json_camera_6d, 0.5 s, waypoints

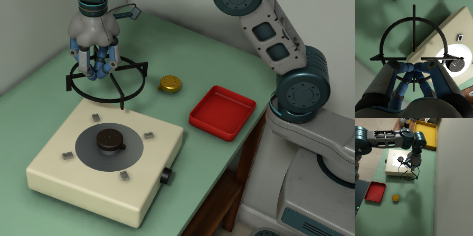R -189 -109 1191, -8 74 67, -34 62 -71, 6, tips 0 -12 156, 13 0 156, 0 12 157, -12 0 156. Camera 912, 10 -73 -67
{"arm": {"position": [-0.189, -0.109, 1.191], "rotation": [0.938, 0.284, -0.198, -0.337, 0.615, -0.713], "gripper": 0.006, "thumb": [0.000, -0.012, 0.156], "index": [0.013, 0.000, 0.156], "middle": [0.000, 0.012, 0.157], "ring": [-0.012, 0.000, 0.156]}}

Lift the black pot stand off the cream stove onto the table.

{"arm": {"position": [-0.207, -0.137, 1.308], "rotation": [0.939, 0.280, -0.202, -0.337, 0.625, -0.704], "gripper": 0.000, "thumb": [0.000, 0.005, 0.145], "index": [-0.016, 0.000, 0.136], "middle": [0.000, -0.017, 0.136], "ring": [0.017, 0.000, 0.136]}}
